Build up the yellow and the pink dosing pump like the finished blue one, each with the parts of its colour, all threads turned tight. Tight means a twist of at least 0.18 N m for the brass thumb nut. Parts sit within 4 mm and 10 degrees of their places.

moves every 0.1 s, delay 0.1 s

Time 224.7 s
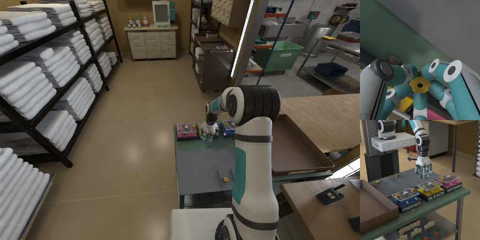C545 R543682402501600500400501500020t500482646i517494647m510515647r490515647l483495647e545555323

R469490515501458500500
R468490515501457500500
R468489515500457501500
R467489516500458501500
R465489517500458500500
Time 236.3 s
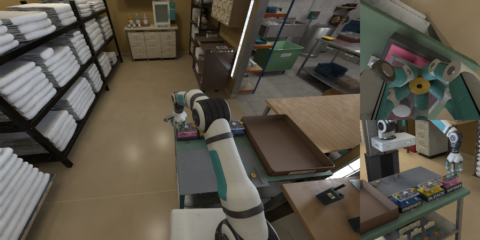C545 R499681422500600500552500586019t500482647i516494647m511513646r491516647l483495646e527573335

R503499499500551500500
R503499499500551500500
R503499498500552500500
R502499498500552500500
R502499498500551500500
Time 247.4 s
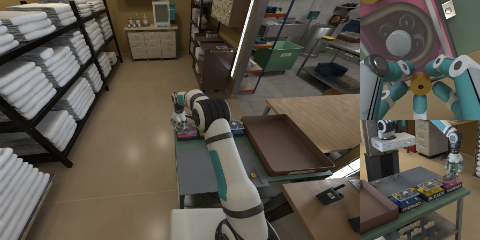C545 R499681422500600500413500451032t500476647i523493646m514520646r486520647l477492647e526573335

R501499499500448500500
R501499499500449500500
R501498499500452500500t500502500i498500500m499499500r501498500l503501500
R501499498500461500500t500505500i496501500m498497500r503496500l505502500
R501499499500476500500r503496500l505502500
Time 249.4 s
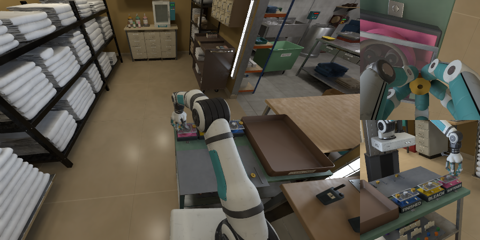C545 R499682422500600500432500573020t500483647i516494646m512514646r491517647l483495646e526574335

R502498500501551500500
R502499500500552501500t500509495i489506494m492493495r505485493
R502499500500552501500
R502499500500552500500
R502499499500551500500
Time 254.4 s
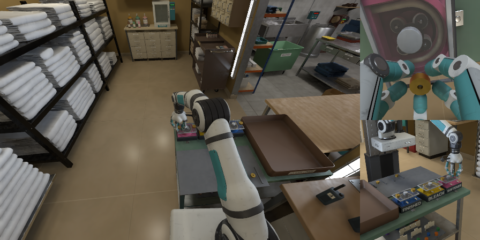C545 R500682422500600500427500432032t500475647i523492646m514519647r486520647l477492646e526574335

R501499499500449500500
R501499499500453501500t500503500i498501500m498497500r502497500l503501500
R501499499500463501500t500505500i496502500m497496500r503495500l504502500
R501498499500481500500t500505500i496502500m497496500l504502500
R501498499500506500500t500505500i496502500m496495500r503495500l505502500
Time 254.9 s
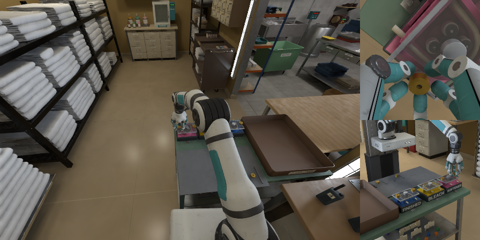C545 R499682422500600500501500400025t500479647i520493647m512517647r488517647l479493647e526574335

R501499499501527500500t500505500i495502500m496495500r501499500l505501500
R501499499501541500500t500500499m499499499r500499499l503501500
R501499499500548500500i495502500l500500499
R501500499500550500500t500507497i494502497m494492495r505491496l508502496
R501499499500551500500t500513495i486505491m489485491r510484491l516504491
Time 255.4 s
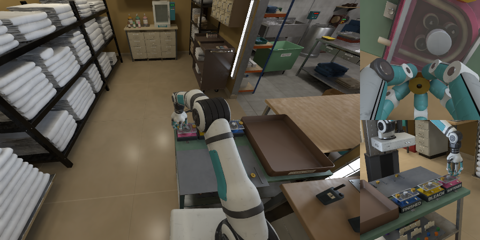C545 R499682422500600500448500414023t500480647i517494648m511515647r489517647l481495648e526573335

R501499500500551501500t500517492i480507486m485480486r514479486l523506487
R501499500500550501500l523506486
R501498500500550500500r512479486l522506487
R501498500500551500500i481508487r511479486
R501498500501551500500l521505487
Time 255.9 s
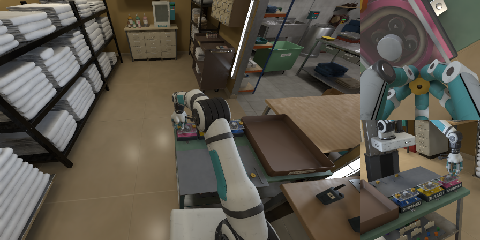C545 R499682422500600500400500504018t500483646i515494646m511513647r491516647l483496646e526573335

R502498500501551500500
R502498500500550500500
R502498500500550500500
R502498500500551500500i482509487r510478486
R502498500500551500500
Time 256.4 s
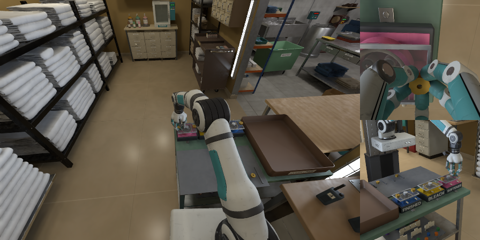C545 R499682422500600500447500585018t500483647i515494646m511513647r491516647l483496646e526573335

R503498500500550500500
R503498500501550500500
R503498499501551500500
R503498499500551500500
R503498499500551500500
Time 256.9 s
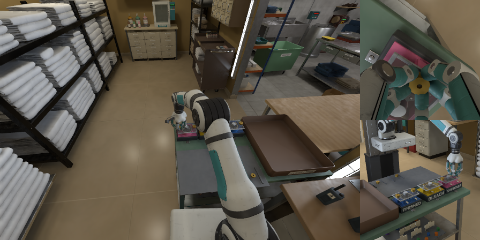C545 R499682422500600500540500592018t500483647i516494646m511513647r491516647l483496646e526574335

R503498499500551500500t500516490i482510488m484481485r509478486l521504487
R503498499500550500500
R503498498500550500500
R503498498501551500500
R502498498501548500500i484512489m483483486r508477487l522503488
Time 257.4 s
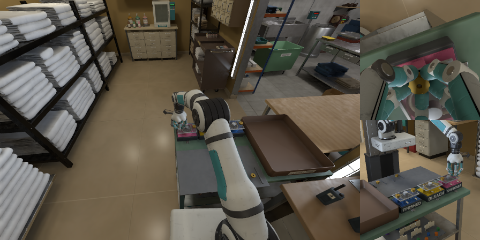C545 R499682422500600500598500519018t500483646i515491646m512511647r493516647l482497646e527573334

R502498499500540500500i485516489m481486487r505476487l522499488
R502497499500533500500t501517490i485518488m478488486r505477487l522493489
R503497499500530500500t501517490i485519488m476490486l522491489
R502498499500529500500t501518490i484515488r504478488l523489489
R502498499500529500500t501518490i482512488m475491487l523488489
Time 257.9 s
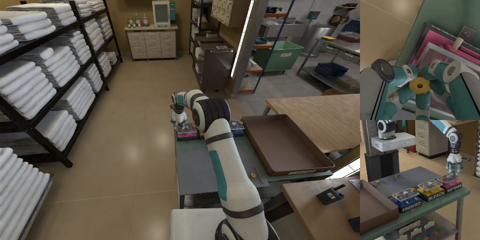C545 R499682422500600500588500453018t500482647i517495647m515508646r493515646l483501646e527573334

R502497499500526500500t501518489m474492486l523487488
R502498499500515500500
R501498498500505500500t501519489i485512489m474495488r504477487l527490486
Rt501517490r505475486l523507486
Rt501515491i490510492m478494488l511521491
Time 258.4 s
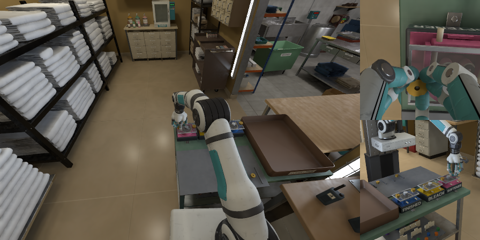C545 R500682423500600500571500429016t500484645i512496645m510508645r491517647l492482643e526573334

Rt501510495i494505496m487494493r507484492l509512494
Rt500502499i499501499m497498498r502495498l503502498
Rt500499500i501500500m500500499r500499500l501498499
Rm500501500r499500500
Rt500500499i500501499m499501499l500500499
Rt500500499m498501499r498501500l499500500
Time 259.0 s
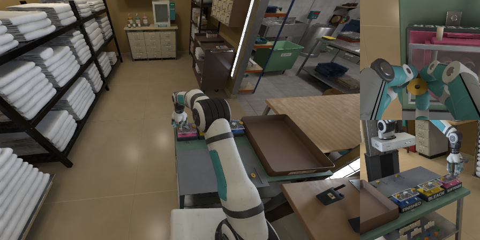C545 R500682423500600501570500429021t500481647i515494646m514509646r491518648l490481644e526573334

Rt500497499i501500499m499503499r497503500l495499500
Rt500494499i506499499m501509499r496503499l490504501
Rt500496500i508499500m502511500r497502499l491505502
Ri508499501m501509501r498500500l492508503
R501495499t500499501i504499501m501504501r499500500l494507502
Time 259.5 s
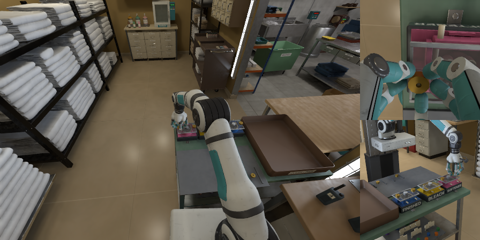C545 R500682422500600500571500429032t500476646i522493645m515518646r487521647l481485645e526573335

R501484499m500501501
R504476497l498503500
R512480490500497500500
R522488484500493500500r499500500l500501500
R531497477500489500500
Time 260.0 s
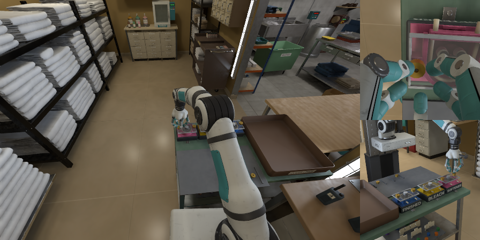C545 R502674421500600500572500431034t500475646i524492646m515521647r486520647l476492646e528568331

R538503472500485500500
R541505469500482500500
R541505469500480500500
R542506469499478500500
R542506469499476500500
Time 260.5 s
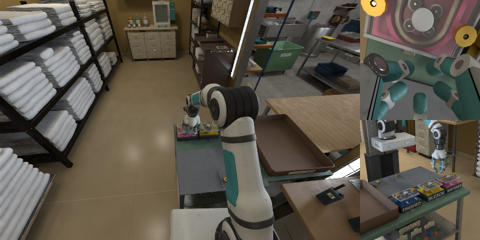C545 R522676406500600501589501455034t500475647i524492646m515520647r485520647l477492646e537556323

R542505469500475499500
R542505468500474499500
R541506468500473500500
R541506469500472500500
R542506469499472499500
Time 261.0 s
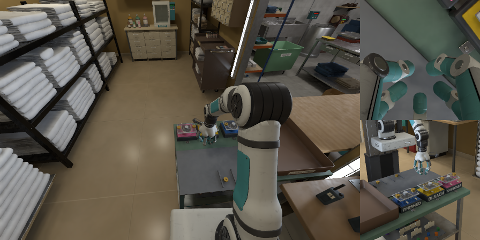C545 R545680389500600501600500502034t500475646i524492646m515520647r485520647l477492646e547548314

R542506469499472499500
R541505469500472500500
R541505469500472500500
R542506469500473499500
R542506469500474499500
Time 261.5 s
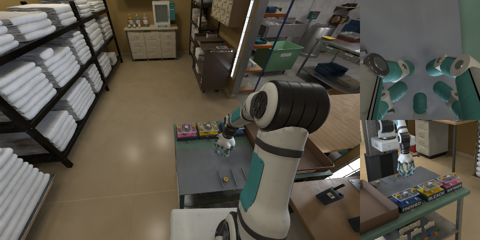C545 R570684371500600501582500558034t500475646i524492646m515520647r485520647l477492646e558543305

R541506469500476500500
R541506469500477500500
R541506469499478499500
R540506469499481499500
R539505471500484499500
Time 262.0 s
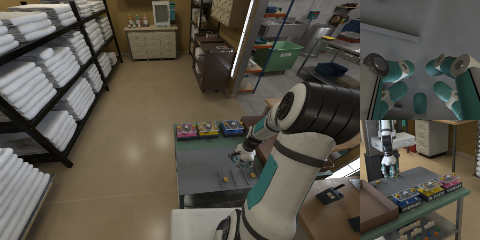C545 R593687354499600500549500587034t500475646i524492646m515520647r485520647l477492646e568542300

R535505474500487499500
R527504479500491499500
R518502485499495499500
R508501493
R502500498500500500500
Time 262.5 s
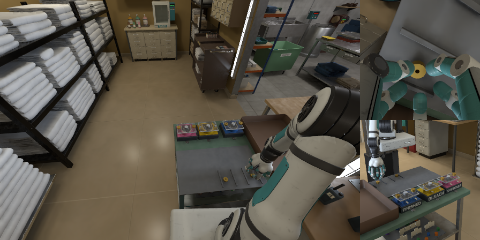C545 R608690343500600500533500595034t500475647i524492646m515520647r485520647l477492646e574543298

hold
hold
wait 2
R499499500
hold
hold
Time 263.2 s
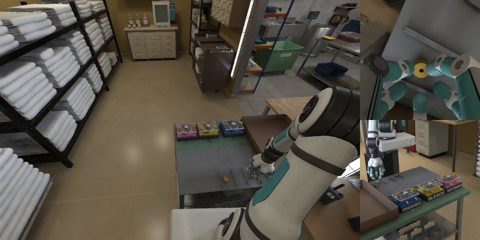C545 R608690343500600500533500594034t500475646i524492646m515520647r485520647l477492646e574543298

R499511500
R499521501t500502500i499500500m499498500r501498500l501500500
R500521501t500505500i496501500m497496500r503495500l504501500
R500515500m497496500
R500507499t500505500i496501500m496496499r504495499l504501500
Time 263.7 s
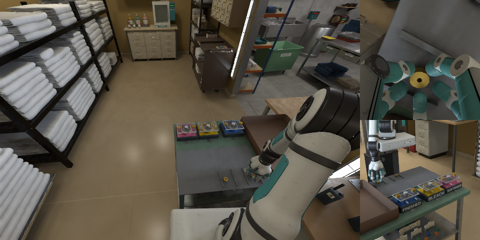C545 R608698344500600500533500594028t500479647i522493646m513518647r487518647l478493646e578547303

Rt500505500i496501500m496495499r504495499l504502500
R500499499t500500499i496501500m497496500r501499499l504502500
Rt500499499i496502500m501500500l504502500
Rt500503499i498501499m499498499r502496498l502500499
Rt500507498i494502496m496494496r505492496l507502496
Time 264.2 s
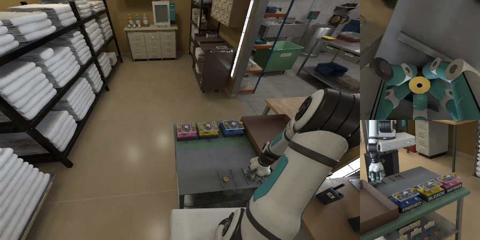C545 R608699344500600500533500594023t500480646i518494647m511515647r488516647l482494647e578547304

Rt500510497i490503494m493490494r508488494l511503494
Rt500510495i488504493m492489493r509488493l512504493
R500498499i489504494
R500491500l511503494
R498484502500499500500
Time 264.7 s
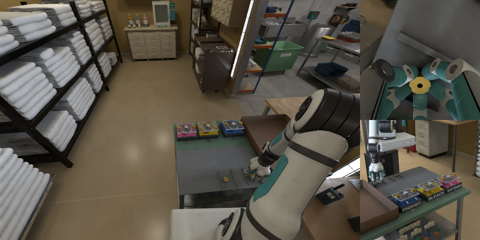C545 R608698344500600500533500594019t500482647i518494646m510514646r489515647l483495646e577547303

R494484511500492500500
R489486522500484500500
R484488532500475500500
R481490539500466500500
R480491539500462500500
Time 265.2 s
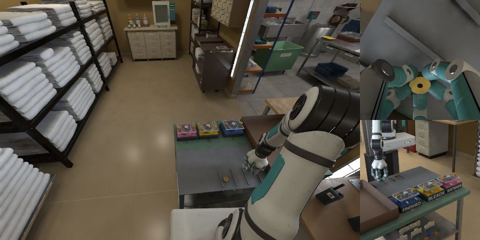C545 R602691355500600500503500600019t500483646i517494646m510514646r489514647l483495646e571546305

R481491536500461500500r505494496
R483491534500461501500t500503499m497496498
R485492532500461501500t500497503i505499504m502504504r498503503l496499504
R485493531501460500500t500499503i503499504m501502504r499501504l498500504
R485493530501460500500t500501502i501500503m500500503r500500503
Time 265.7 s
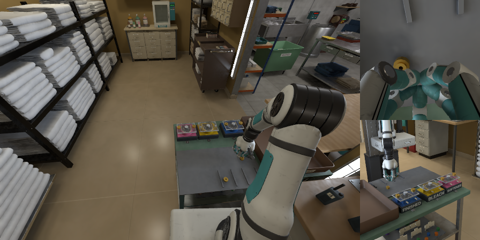C545 R592686375500600499433501574009t500487645i513496645m508510645r493510645l488496645e566549312

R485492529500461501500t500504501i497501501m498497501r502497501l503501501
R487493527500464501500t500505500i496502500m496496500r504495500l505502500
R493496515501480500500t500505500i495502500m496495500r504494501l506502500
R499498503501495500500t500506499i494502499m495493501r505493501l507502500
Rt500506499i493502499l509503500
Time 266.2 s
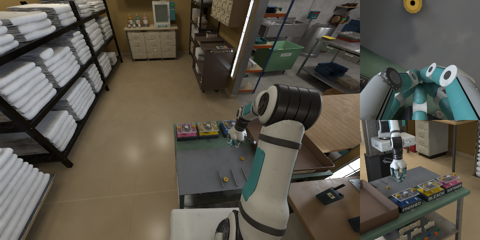C545 R586684388500600499404500527004t500490648i512496648m507509649r494508650l488496649e564551316

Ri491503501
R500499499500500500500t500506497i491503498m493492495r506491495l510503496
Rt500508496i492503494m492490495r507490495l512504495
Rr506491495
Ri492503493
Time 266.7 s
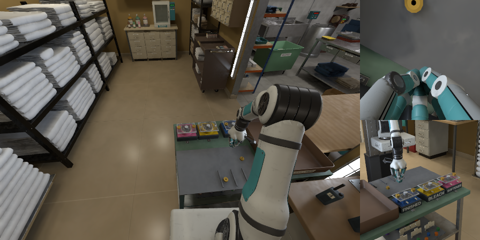C545 R586683388500600499404500527002t500491649i511496650m507507651r495507651l490496652e564551316

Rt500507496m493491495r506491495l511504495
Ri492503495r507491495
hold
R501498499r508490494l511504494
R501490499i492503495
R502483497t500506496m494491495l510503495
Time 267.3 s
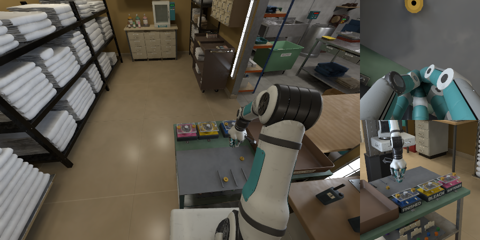C545 R586682388500600499404500527001t500492648i512496649m507507652r495508651l490497651e564551315

R505488493500499500500t500500497i497501496m497496497r505495497l504502497
R510499488500498500500t500489499i507498498m505506498r498505498l492498498
R517510482500496500500t500483500i513497498m510512495r493512495l484496496
R522517477500493500500t500485499i512497499m510514496r492513496l481495498
R523519475501492500500m507510498r492510498l489497498
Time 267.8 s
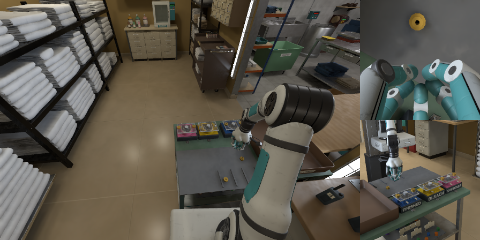C545 R593683380500600500402500521024t500477647i521494646m514515647r492515647l479494648e567549313

R522518475501493500500t500498500m503505500
R517514480500495500500i501499501m500502500l501500499
R512510486m499501500
R506506492500499499500i499500500
R502501497m499500500r499500500
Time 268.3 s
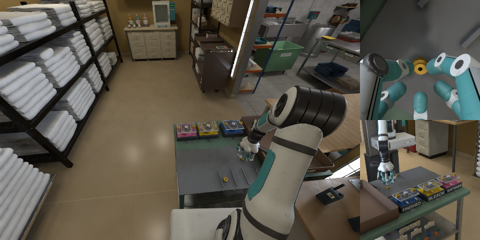C545 R601691371500600500401500513034t500475647i525492647m516520647r487520647l475493647e572551312

hold
Rl501500500
R500501499i499500500m499500500
R500510500
R499520500t500502500i499500500m498499500r501498500l502500500
